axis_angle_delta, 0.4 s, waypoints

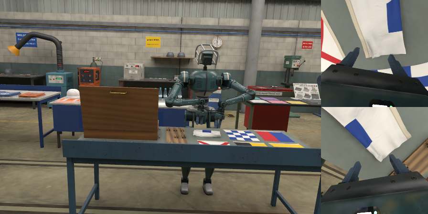R 309 -71 67, 20 -8 -98, 81 -56 21, 83. L 417 76 69, 15 -16 -98, -81 55 -21, 84. Base. Camera 2496 -443 663, -98 0 -20, -1 100 3

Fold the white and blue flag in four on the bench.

right position: 0.9 3.3 -0.4; rotation: 0.24 0.10 -0.97 25.4
left position: 3.9 -3.6 -0.2; rotation: 0.13 0.22 -0.97 26.4
base: 0.0 0.0 0.0
